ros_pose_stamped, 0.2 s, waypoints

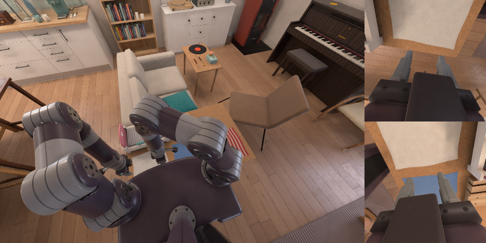R 242 36 161, 0 0 -100, 100 0 0, 53. L 242 236 162, -1 -1 -100, -100 0 1, 55. Base. Camera 6 -19 937, 50 -16 -85, -30 -95 0
right_pose: {position: {x: 0.2418, y: 0.0358, z: 0.1611}, orientation: {x: -0.708, y: -0.707, z: 0.002, w: 0.001}}
right_gripper: {position: 0.0529}
left_pose: {position: {x: 0.2422, y: 0.2363, z: 0.1624}, orientation: {x: 0.708, y: -0.706, z: 0.001, w: 0.005}}
left_gripper: {position: 0.0551}
base: {forward: 0.0000, left: 0.0000, turn_left: 0.000}

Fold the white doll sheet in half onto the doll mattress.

right_pose: {position: {x: 0.2425, y: 0.0358, z: 0.1610}, orientation: {x: -0.708, y: -0.706, z: 0.002, w: 0.001}}
left_pose: {position: {x: 0.2428, y: 0.2363, z: 0.1623}, orientation: {x: 0.708, y: -0.706, z: 0.001, w: 0.005}}
